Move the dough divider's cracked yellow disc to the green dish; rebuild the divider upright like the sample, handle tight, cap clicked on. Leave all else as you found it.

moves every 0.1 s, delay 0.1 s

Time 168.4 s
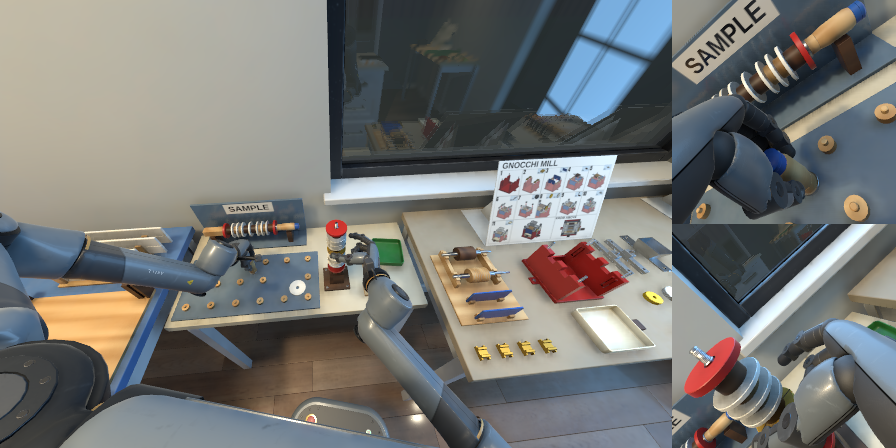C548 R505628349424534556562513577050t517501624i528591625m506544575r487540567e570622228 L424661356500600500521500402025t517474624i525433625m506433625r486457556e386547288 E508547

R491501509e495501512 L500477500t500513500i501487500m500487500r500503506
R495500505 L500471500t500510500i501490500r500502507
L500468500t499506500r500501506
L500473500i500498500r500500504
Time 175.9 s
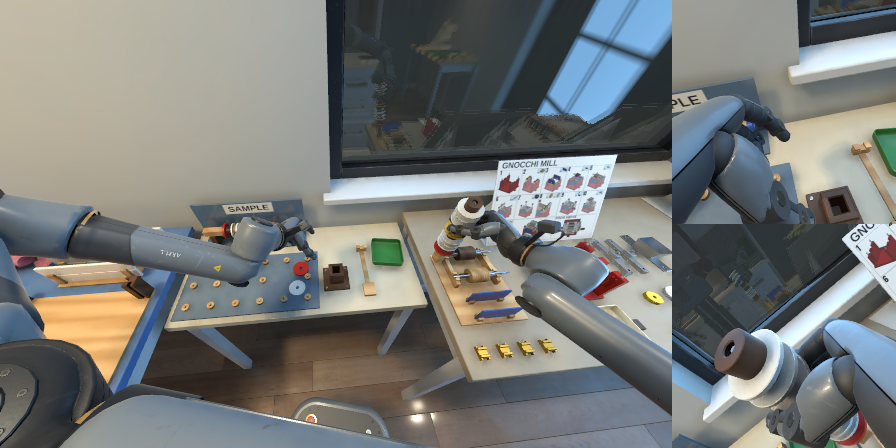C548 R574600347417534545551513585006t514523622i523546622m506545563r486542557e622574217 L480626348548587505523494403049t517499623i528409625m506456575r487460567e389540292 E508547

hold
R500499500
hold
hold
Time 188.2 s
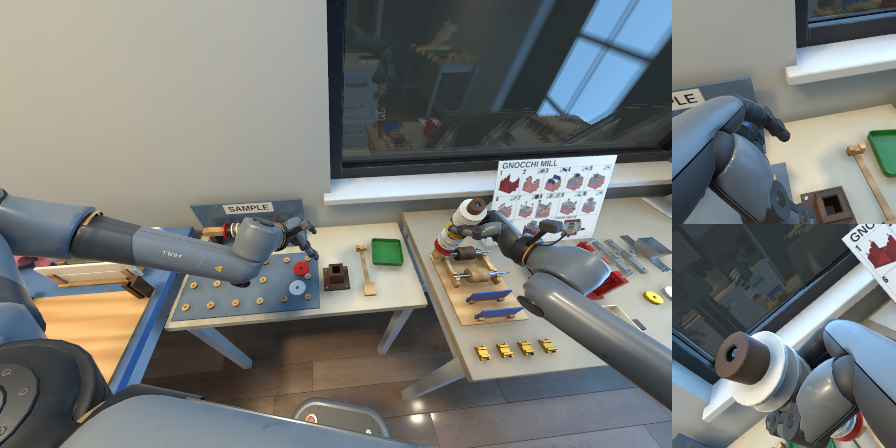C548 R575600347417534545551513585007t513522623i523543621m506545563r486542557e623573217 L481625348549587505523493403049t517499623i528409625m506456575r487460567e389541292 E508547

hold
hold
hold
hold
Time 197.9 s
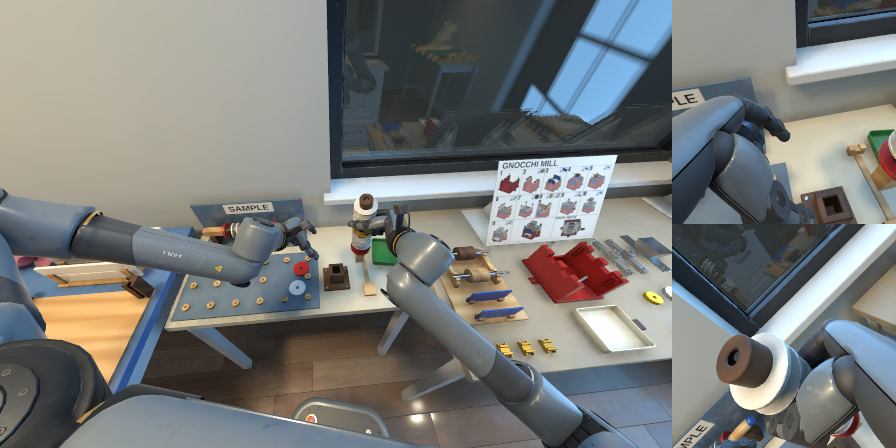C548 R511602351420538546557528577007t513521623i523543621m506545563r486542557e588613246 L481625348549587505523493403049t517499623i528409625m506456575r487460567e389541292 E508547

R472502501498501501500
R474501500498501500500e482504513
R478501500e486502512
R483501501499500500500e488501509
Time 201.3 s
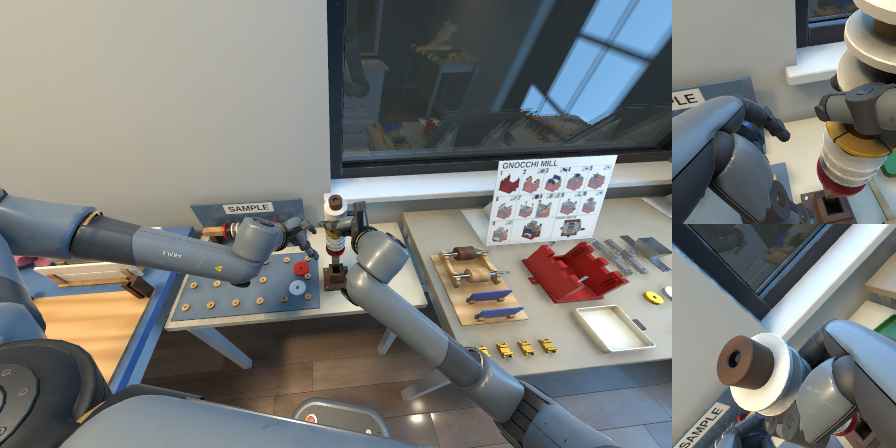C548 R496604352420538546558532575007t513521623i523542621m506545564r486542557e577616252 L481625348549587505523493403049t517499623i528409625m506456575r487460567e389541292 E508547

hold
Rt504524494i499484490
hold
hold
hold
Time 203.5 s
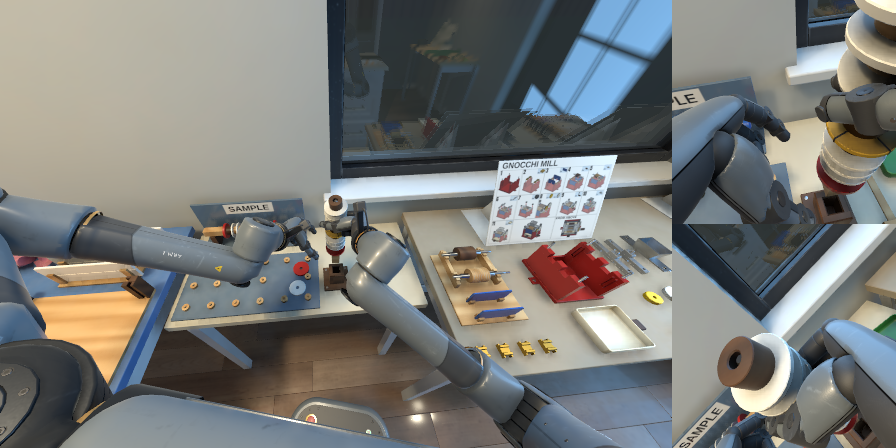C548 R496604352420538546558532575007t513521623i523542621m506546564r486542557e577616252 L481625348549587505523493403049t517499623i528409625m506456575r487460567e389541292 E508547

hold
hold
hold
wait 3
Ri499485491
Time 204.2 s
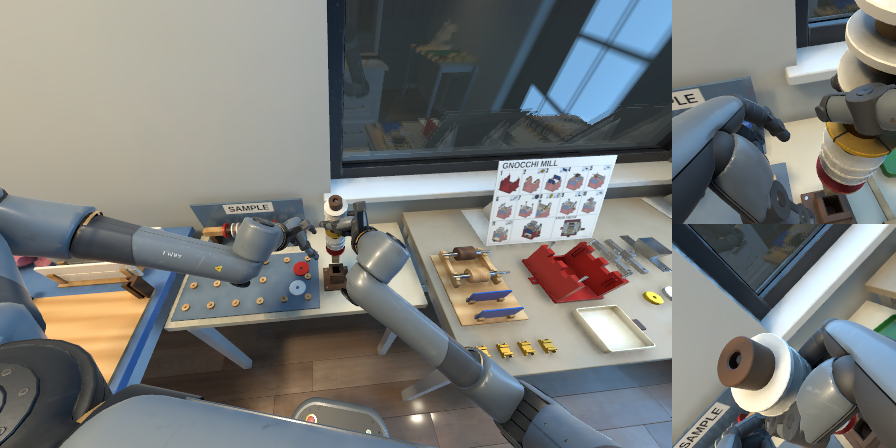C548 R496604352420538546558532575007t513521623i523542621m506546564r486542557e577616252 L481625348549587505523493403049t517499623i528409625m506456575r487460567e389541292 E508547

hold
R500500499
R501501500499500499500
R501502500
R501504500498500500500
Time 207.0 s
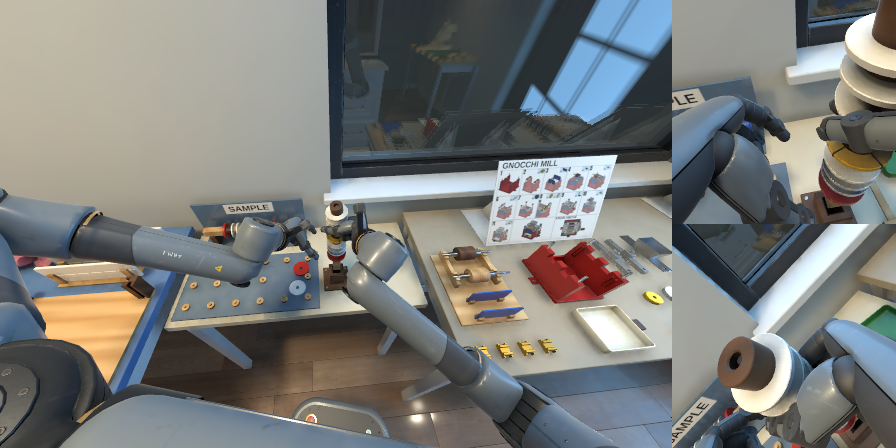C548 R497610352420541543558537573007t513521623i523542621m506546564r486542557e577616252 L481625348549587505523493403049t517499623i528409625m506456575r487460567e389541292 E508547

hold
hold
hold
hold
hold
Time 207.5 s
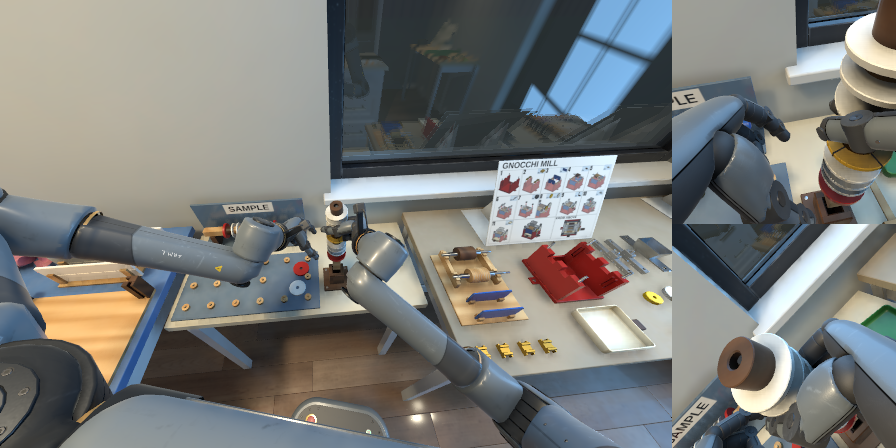C548 R497610352420541543558537573007t513521623i523542621m506546564r486542557e577616252 L481625348549587505523493403049t517499623i528409625m506456575r487460567e389541292 E508547

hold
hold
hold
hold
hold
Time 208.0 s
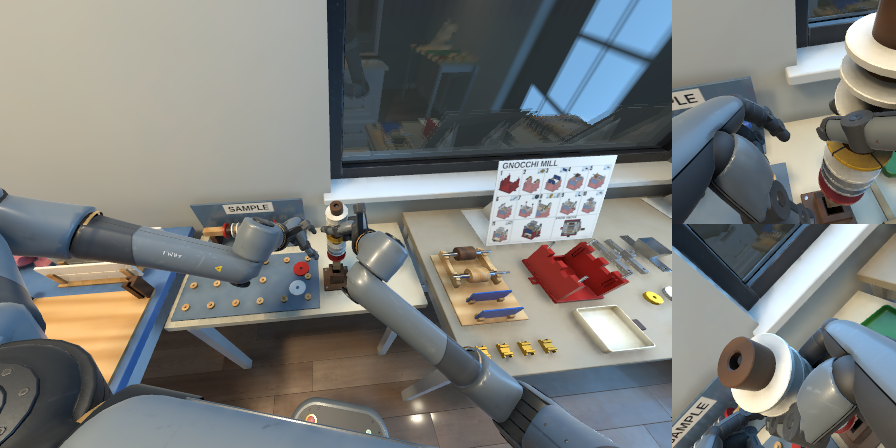C548 R497610352420541543558537573007t513521623i523542621m506546564r486542557e577616252 L481625348549587505523493403049t517499623i528409625m506456575r487460567e389541292 E508547

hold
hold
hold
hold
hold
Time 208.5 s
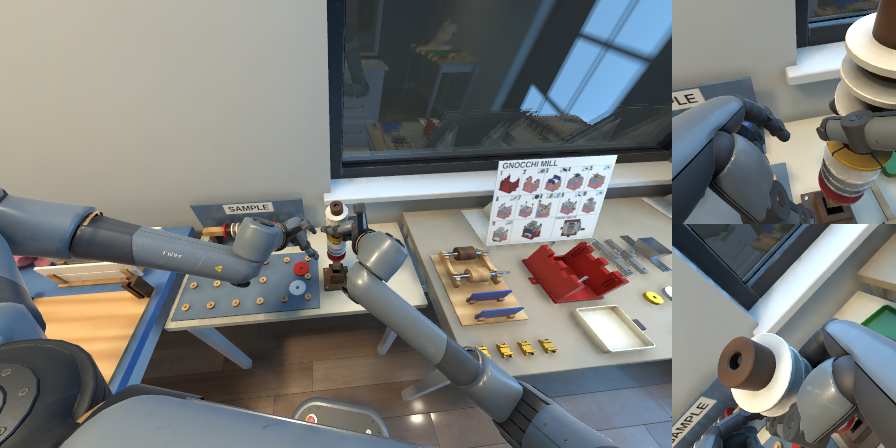C548 R497610352420541543558537573006t513521623i523542621m506546564r486542557e577616252 L481625348549587505523493403049t517499623i528409625m506456575r487460567e389541292 E508547

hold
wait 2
Ri499486491
hold
hold
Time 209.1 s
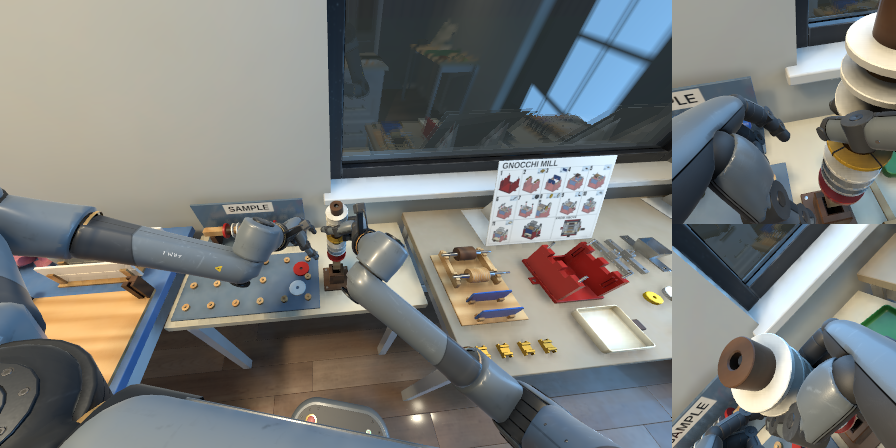C548 R497610352420541543558537573006t513522623i523542620m506546564r486542557e577616252 L481625348549587505523493403049t517499623i528409625m506456575r487460567e389541292 E508547

hold
hold
hold
R500500499
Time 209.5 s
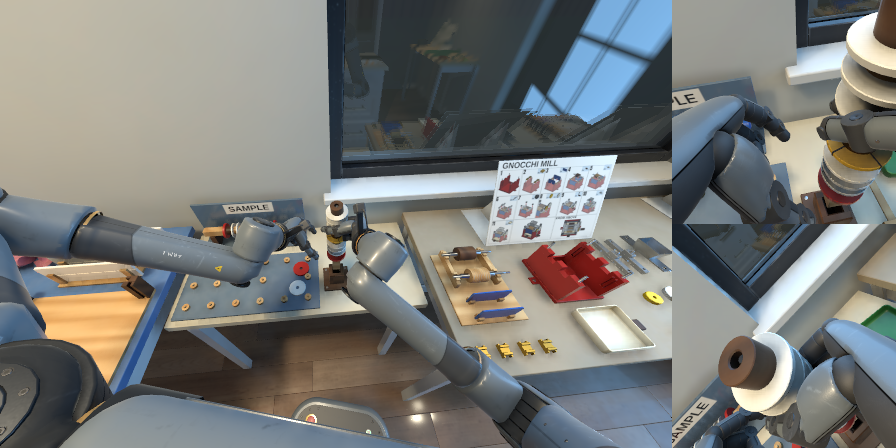C548 R497610352420541543558537573006t513522623i523542620m506546564r486542557e577616252 L481625348549587505523493403049t517499623i528409625m506456575r487460567e389541292 E508547

R500500498
R500501497500499499500
R500502497500498499500
R501503497500498500500
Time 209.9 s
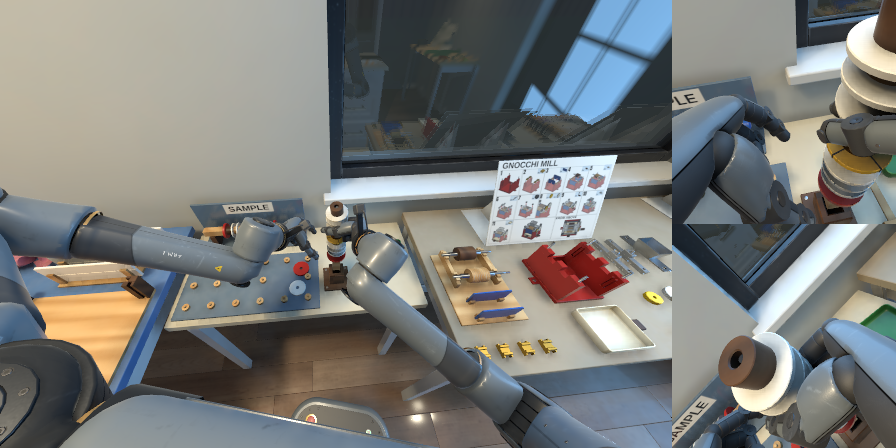C548 R497610352420542543558536573006t513522623i523542620m506546564r486542557e577616252 L481625348549587505523493403049t517499623i528409625m506456575r487460567e389541292 E508547

R501503498
R500503499500499500500
R500503499
R500503499
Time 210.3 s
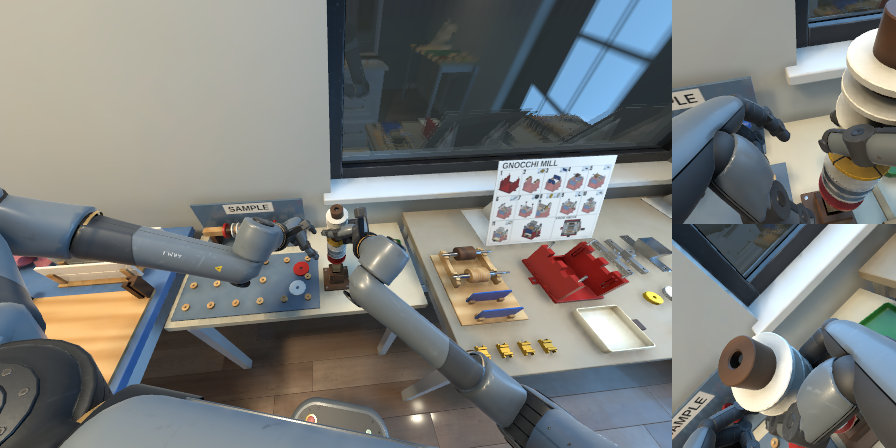C548 R497612351419542541556536574006t513522623i523542620m506546564r486542557e578616250 L481625348549587505523493403049t517499623i528409625m506456575r487460567e389541292 E508547

R500503499
R500504499i499487492e502499500
R500504500
R501504500
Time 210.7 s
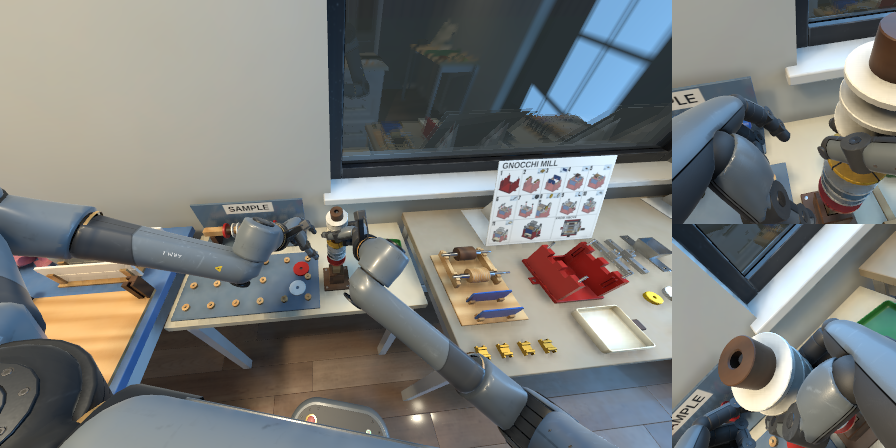C548 R497614351419542541556536574006t514522622i523542620m506546564r486542557e578616250 L481625348549587505523493403049t517499623i528409625m506456575r487460567e389541292 E508547

R500504500
R500504500
R500504501
R500504501
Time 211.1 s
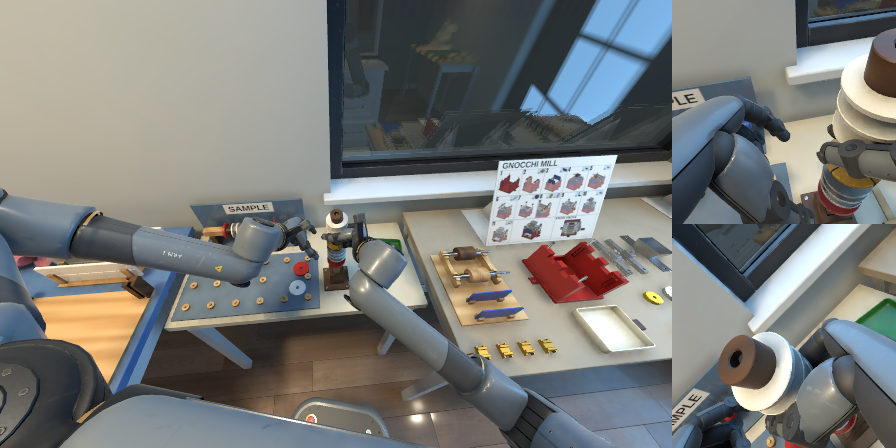C548 R497616351419542541556536574006t514522622i523542620m506546564r486542557e578616249 L481625348549587505523493403049t517499623i528409625m506456575r487460567e389541292 E508547

R500504501
R501504501
R501504500
R500504500
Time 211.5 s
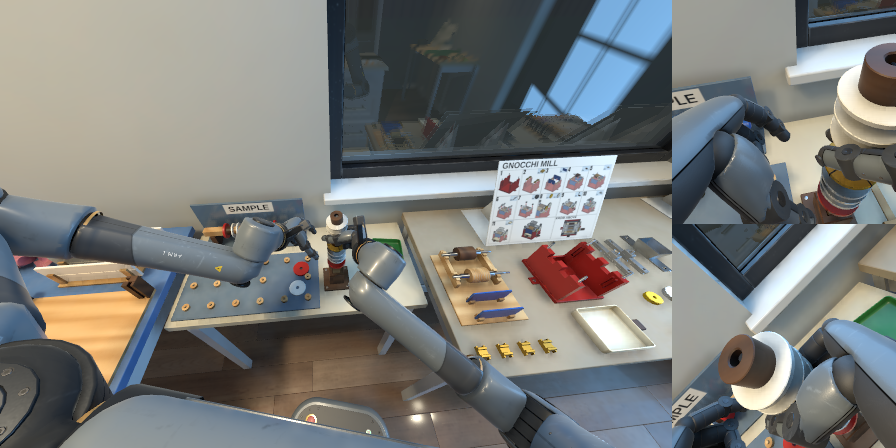C548 R497619352419542541556537574006t514522622i523542620m506546564r486542557e578617249 L481625348549587505523493403049t517499623i528409625m506456575r487460567e389541292 E508547

R500505500
R500505500
R500505500
R500504500
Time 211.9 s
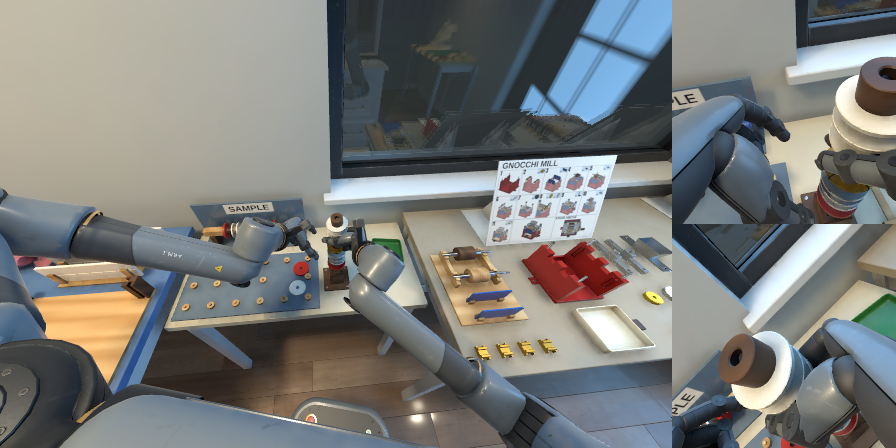C548 R497621352419542541556536574006t514522622i523542620m506546564r486542557e578617248 L481625348549587505523493403049t517499623i528409625m506456575r487460567e389541292 E508547

R501504499
R501505499
R501505499
R500504500e502499500
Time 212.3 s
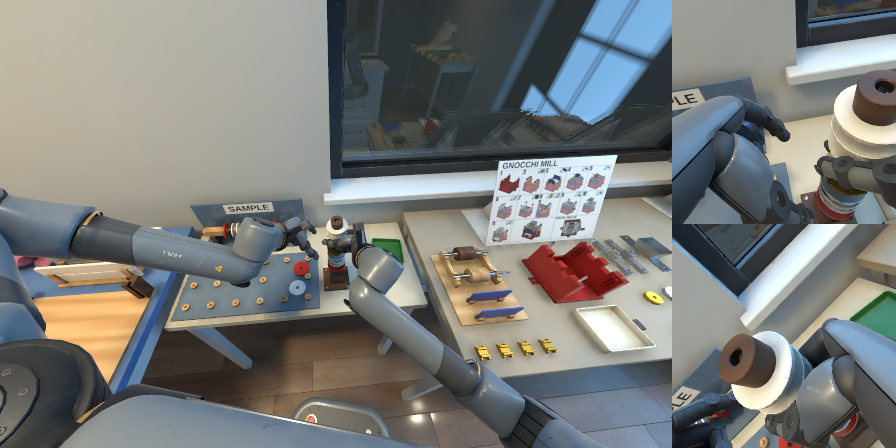C548 R497624352419542541556537574006t514522622i523542620m506546564r486542557e577617247 L481625348549587505523493403049t517499623i528409625m506456575r487460567e389541292 E508547

R500504500e502499501
R500504500
R500503499
R500499499t502523494i499487493
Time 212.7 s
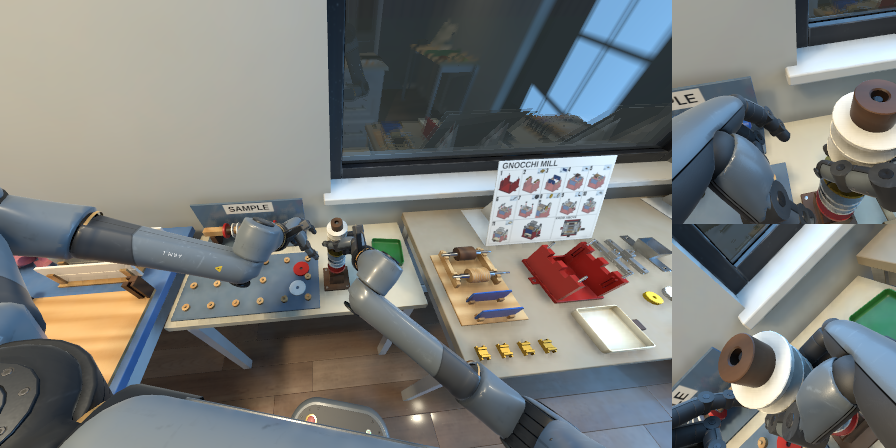C548 R497625352419542541556536575006t514522622i523542620m506546564r486542557e578617247 L481625348549587505523493403049t517499623i528409625m506456575r487460567e389541292 E508547

hold
hold
hold
hold
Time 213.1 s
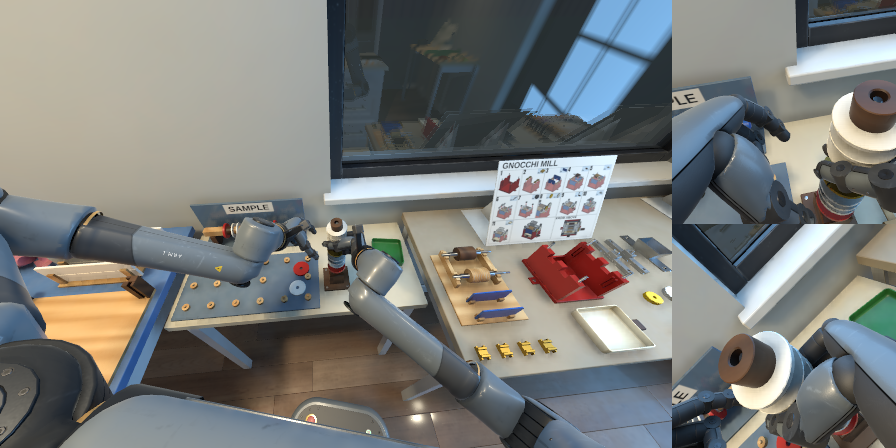C548 R497625352419542541556537574006t514523622i523543621m506546564r486542557e578617247 L481625348549587505523493403049t517499623i528409625m506456575r487460567e389541292 E508547

hold
hold
hold
hold
hold
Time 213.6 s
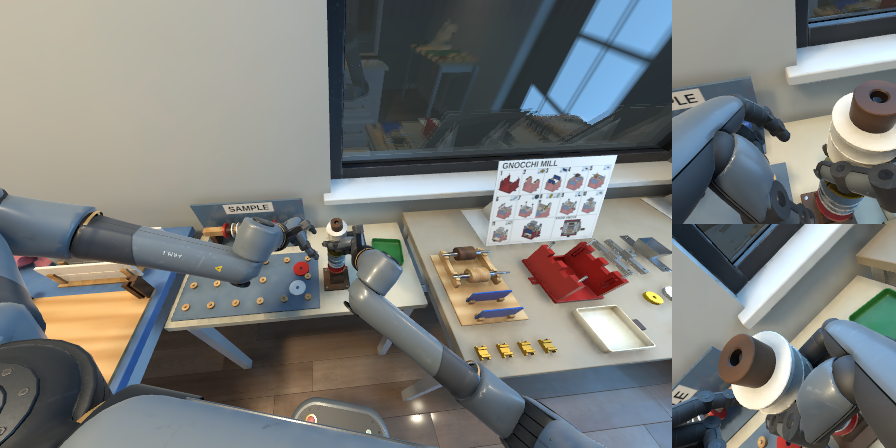C548 R497625352419542541556537574006t514523622i523543621m506546564r486542557e578617247 L481625348549587505523493403049t517499623i528409625m506456575r487460567e389541292 E508547

hold
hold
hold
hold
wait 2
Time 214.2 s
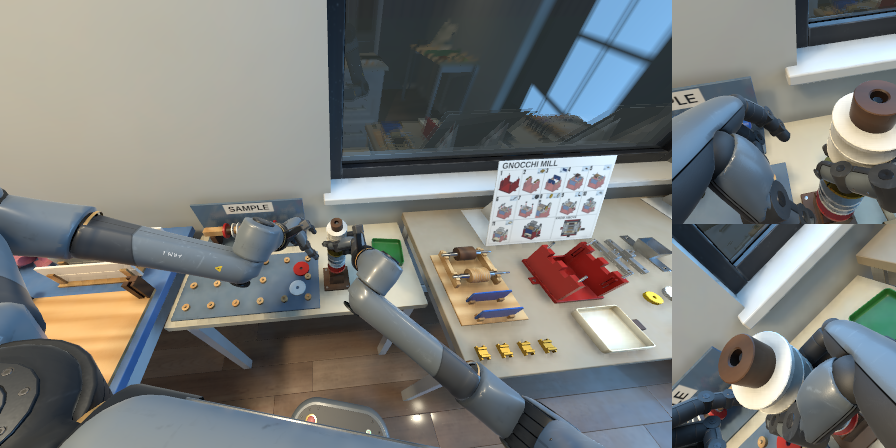C548 R497625352419542541556537574006t514523622i523543621m506546564r486542557e578617247 L481625348549587505523493403049t517499623i528409625m506456575r487460567e389541292 E508547

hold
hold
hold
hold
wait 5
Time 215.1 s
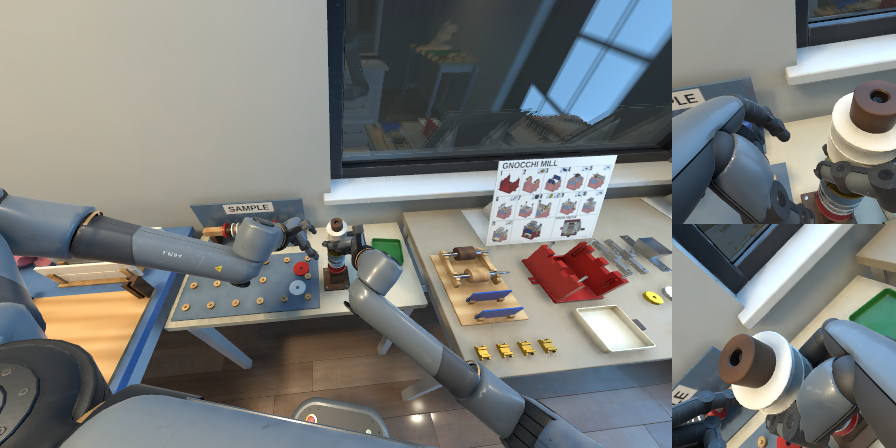C548 R497625352419542541556537574006t514523622i523543621m506546564r486542557e578617247 L481625348549587505523493403049t517499623i528409625m506456575r487460567e389541292 E508547

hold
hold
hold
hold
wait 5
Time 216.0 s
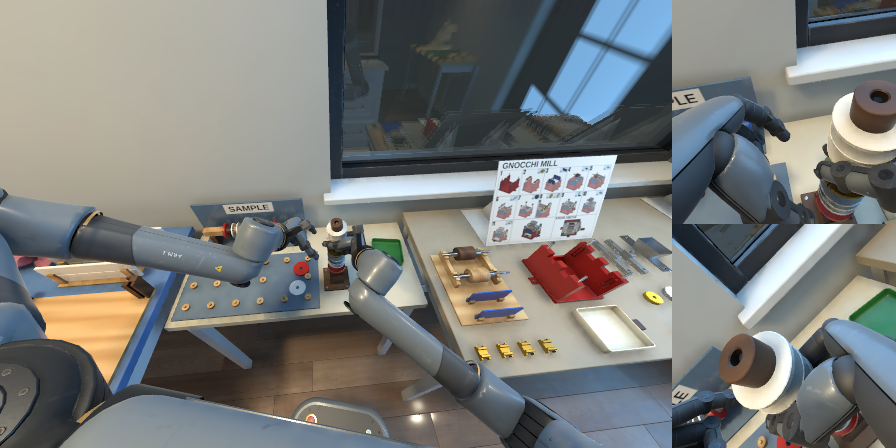C548 R497625352419542541556537574006t514523622i523543621m506546564r486542557e578617247 L481625348549587505523493403049t517499623i528409625m506456575r487460567e389541292 E508547

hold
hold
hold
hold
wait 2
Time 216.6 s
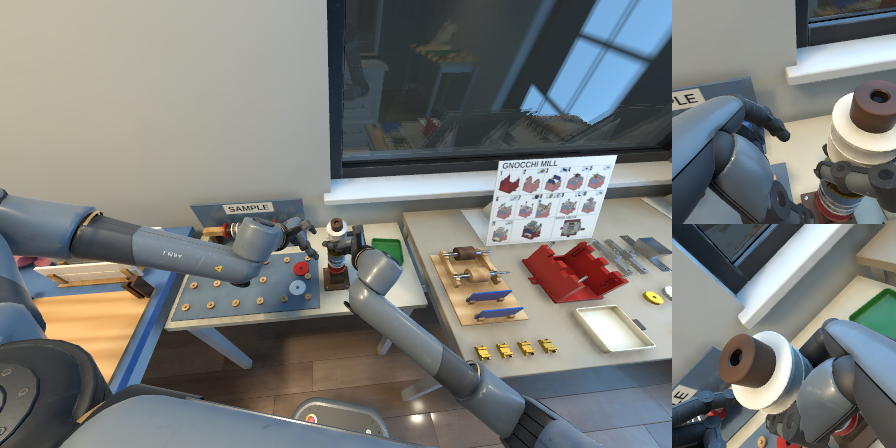C548 R497625352419542541556537574006t514523622i523543621m506546564r486542557e578617247 L481625348549587505523493403049t517499623i528409625m506456575r487460567e389541292 E508547

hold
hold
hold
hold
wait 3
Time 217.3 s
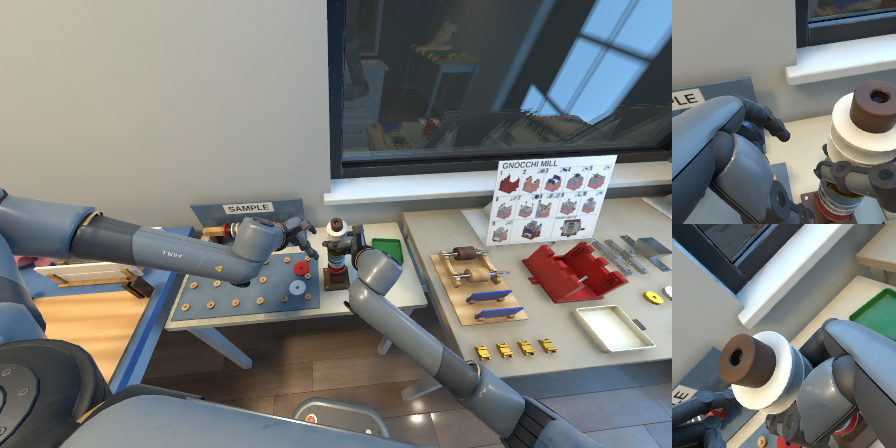C548 R497625352419542541556537574006t514523622i523543621m506546564r486542557e578617247 L481625348549587505523493403049t517499623i528409625m506456575r487460567e389541292 E508547

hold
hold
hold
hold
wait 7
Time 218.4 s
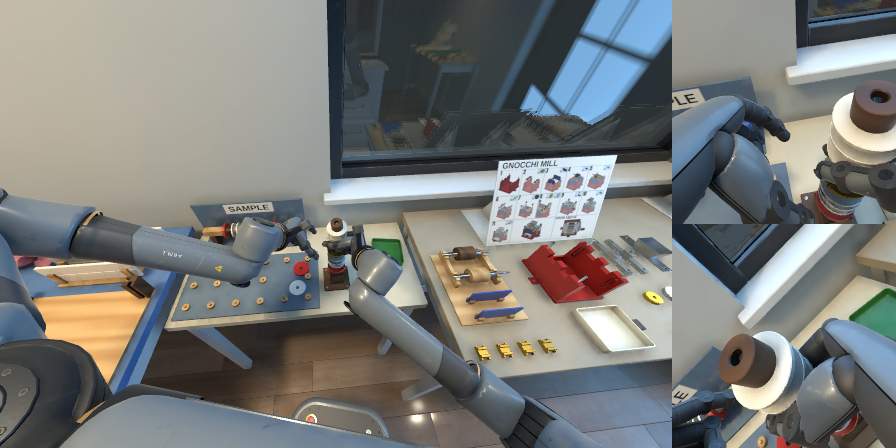C548 R497625352419542541556537574006t513523622i523543621m506546564r486542557e578617247 L481625348549587505523493403049t517499623i528409625m506456575r487460567e389541292 E508547

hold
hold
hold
Rt502522495i499486492
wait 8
R501500500500500500500t501516497i499490495 L496500499
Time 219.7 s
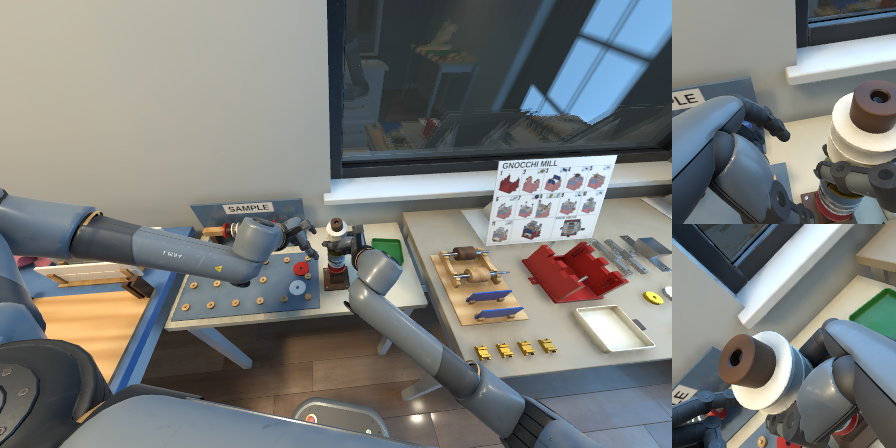C548 R497625352419542541556537574006t513522622i523543621m506546564r486542557e578617247 L481625348549587505523493403049t517499623i528409625m506456575r487460567e389541292 E508547

Rt500505499i500497498 L491500499
Rt500499500i500501500m500501500 L485500498
Rt500499500i500501500m500501500 L482500497
Rt500499500i500502500m500500501 L484500498
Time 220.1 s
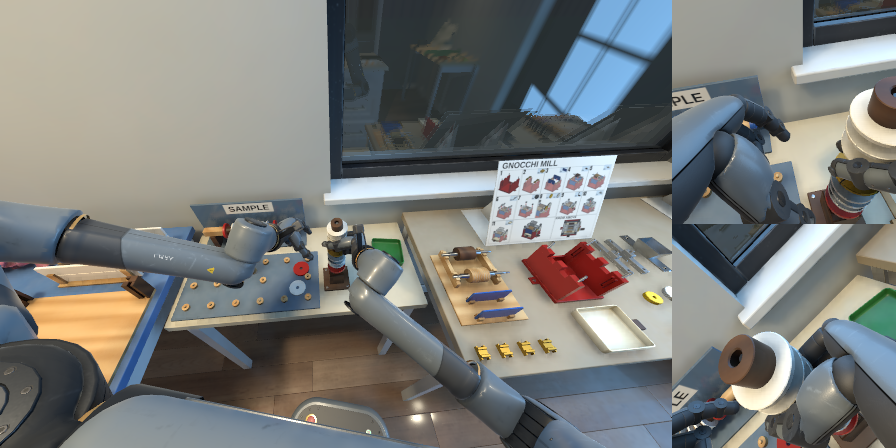C548 R497625352419542540556537574009t513520623i523544621m506546564r486542557e578617247 L476625348549587505523493403049t517499623i528409625m506456575r487460567e387540289 E508547

Rt500499500i500502500m500499500 L489500499
Rt501495500i501510501m500499502r500499502
Rt502490500i502527502m500499504r500499505 L499500500
Rt503487501i503529503m500498508r500498506
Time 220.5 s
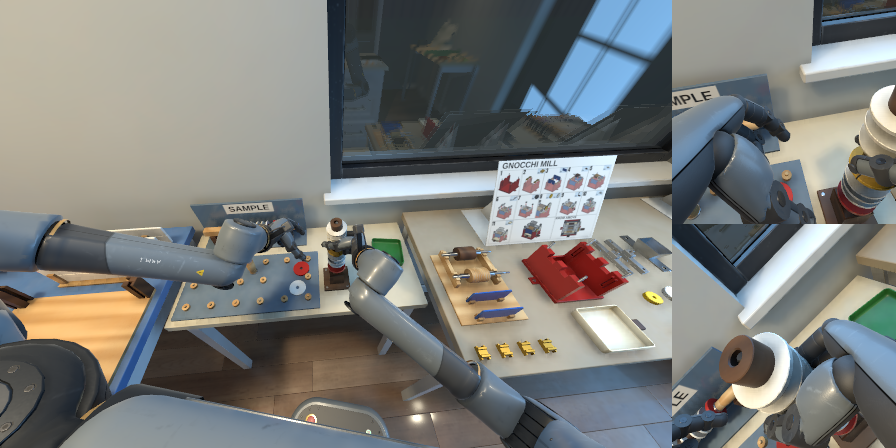C548 R497625352419542541556537574020t514515623i524556623m506545566r487542559e578617247 L473625347549587505523493403049t517499623i528409625m506456575r487460567e384539285 E508547

Rt502486501i502527502m500499507r500499506
Rt501485500i502521501m500499506r500499505
Ri501515500m500500504
R502500498t501495500i501508500m500500504r500500502
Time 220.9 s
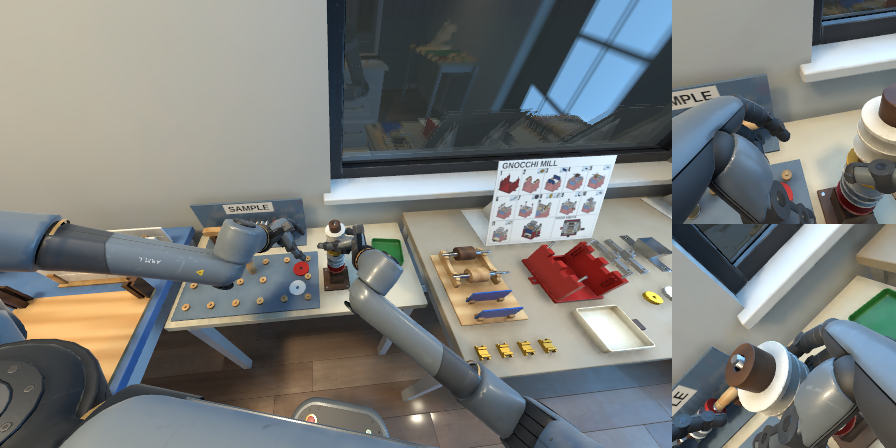C548 R497625352419542541556537574052t516498623i527588625m506544574r487540566e578617247 L472625347549587505523493403049t517499623i528409625m506456575r487460567e384539285 E508547

R506500497t500501500m500500503
R508499496t500503500
R509499495t500504500m500500499
R510499495t500503500
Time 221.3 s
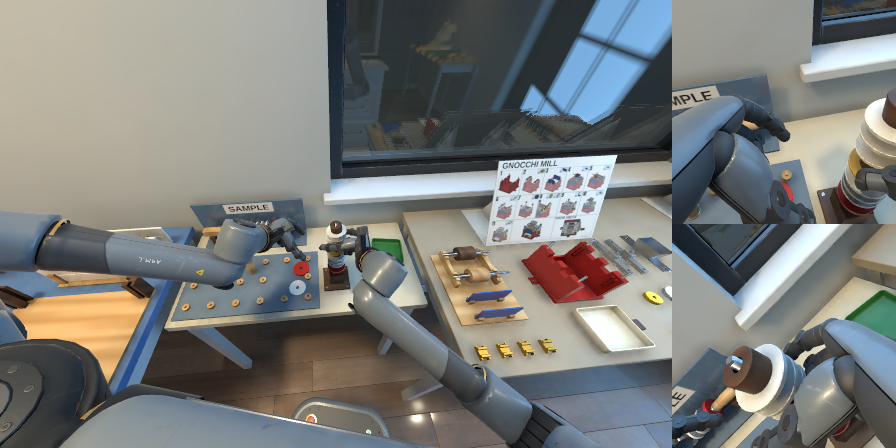C548 R500625350419542541556537574052t517499623i528591625m506544577r487540566e580617245 L473625347549587505523493403049t517499623i528409625m506456575r487460567e384539285 E508547

R510500495m500500498
R509500495
R509500495
R510500495
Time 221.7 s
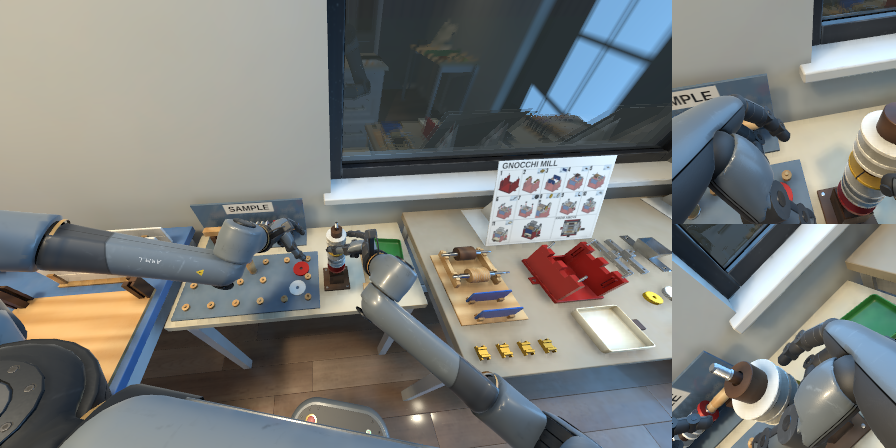C548 R504625348419542541556537574050t517501623i528591625m506544575r487540566e583616241 L473625347549587505523493403049t517499623i528409625m506456575r487460567e384539285 E508547

R510499496
R510500496e509497494
R510501495502501500500e508497492
R509502495505502499500e503500486
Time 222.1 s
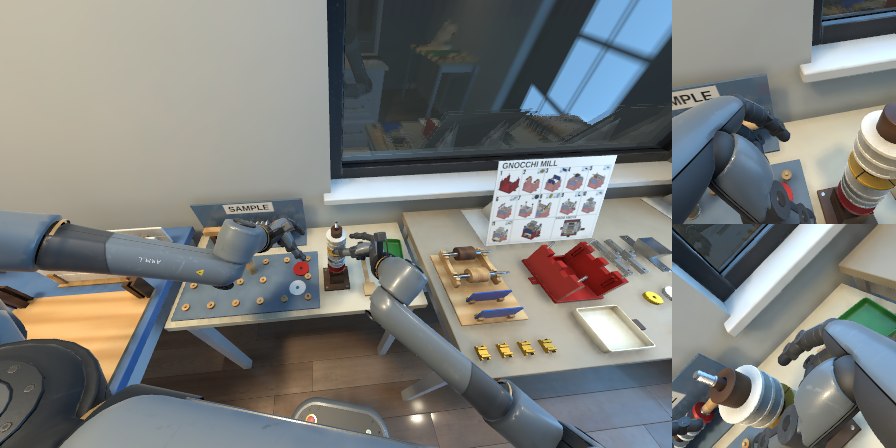C548 R509625346419541541556536574050t517501623i528591625m506544575r487540566e587615238 L473625347549587505523493403049t517499623i528409625m506456575r487460567e384539285 E508547

R508504495508502498500
R507506495509502498500
R506506495509502498500
R506505495509503498500
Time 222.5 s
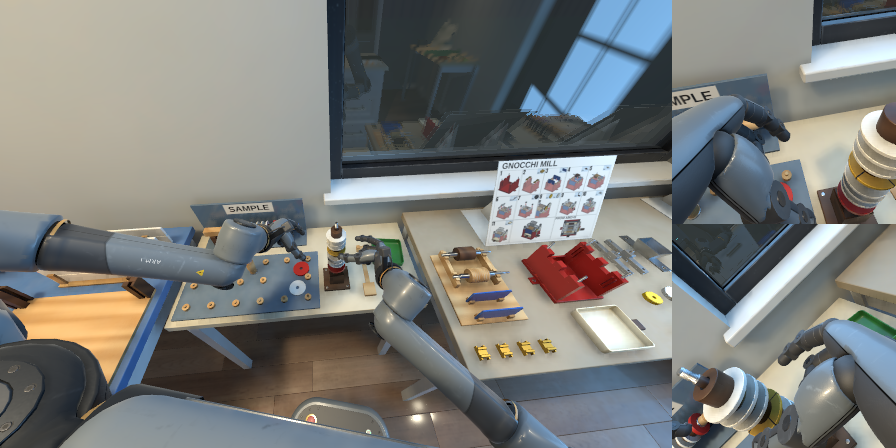C548 R512627344422539549559524577050t517501623i528591625m506544575r487540566e585617230 L473626347549587505523493403049t517499623i528409625m506456575r487460567e384539285 E508547

R506505496509503498500
R505504497508502498500
R504504497506501499500
hold
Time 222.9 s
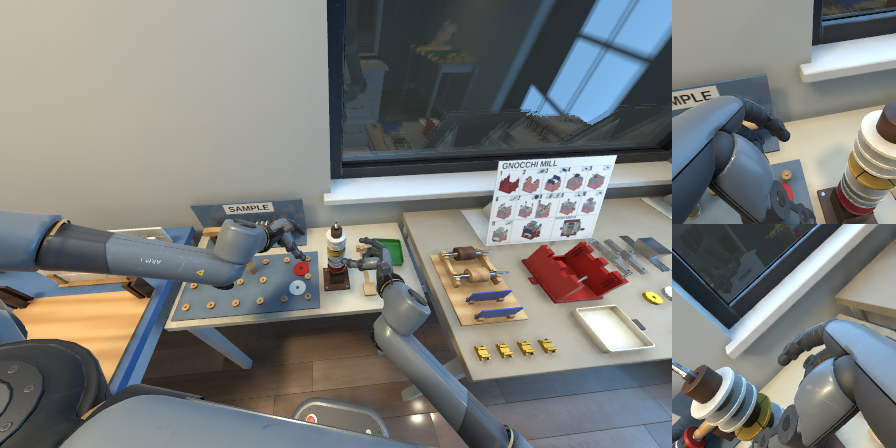C548 R514629343424535555562514577050t517501623i528591625m506544575r487540566e580619222 L473626347549587505523493403049t517499623i528409625m506456575r487460567e384539285 E508547

hold
hold
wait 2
R495499502
R490499505501500500500
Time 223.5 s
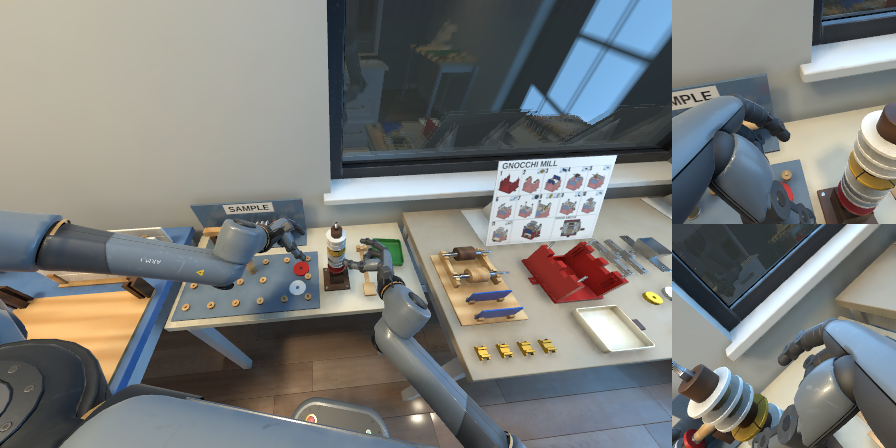C548 R514629343424534555562513577050t517501623i528591625m506544575r487540566e579619222 L473626347549587505523493403049t517499623i528409625m506456575r487460567e384539285 E508547

R486499508e491504511
R484499510
R483498511
R483498510
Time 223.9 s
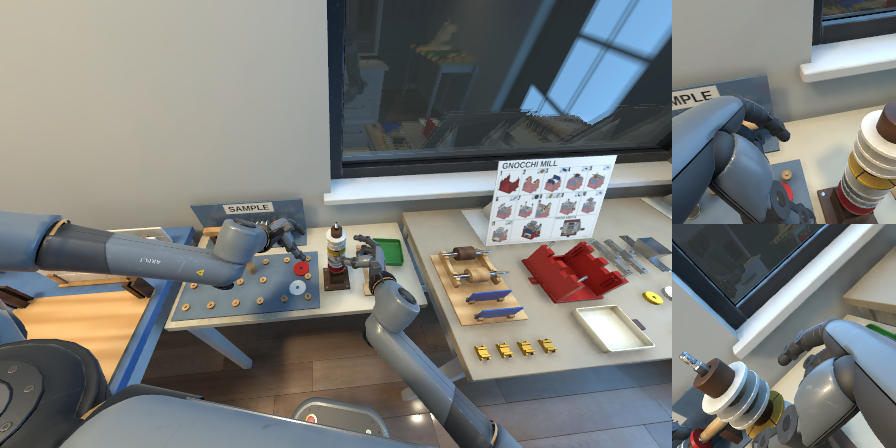C548 R508628347424534556562513577050t517501623i528591625m506544575r487540566e574621227 L473625347549587505523493403049t517499623i528409625m506456575r487460567e384539285 E508547

R485498508
R489498506
R494499503
R498500501
